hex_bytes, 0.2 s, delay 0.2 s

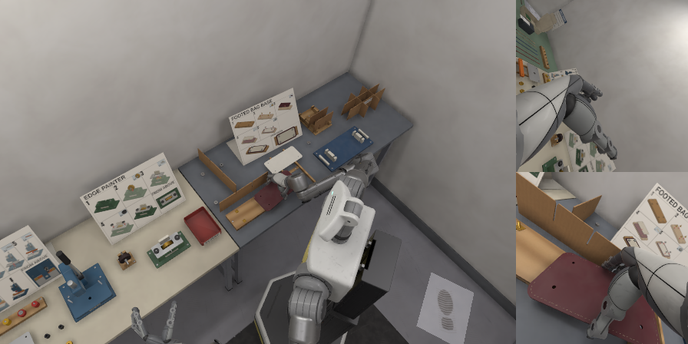R 166 1679 981, -4 100 -2, -64 -1 76, 104, tips 8 -18 128, 25 112 135, 7 113 135, -11 113 131. L -276 1247 280, -19 -17 97, 98 -2 18, 104, tips 9 10 133, 25 -112 135, 7 -113 135, -11 -113 131. Base. Camera 1735, 4 84 54, 100 -4 0

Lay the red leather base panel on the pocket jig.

A267FC7FE7FB7EE84E0927F38028018008008008008008008008008008007FE7FB800800800000800800800800800800800800800800800800800800800
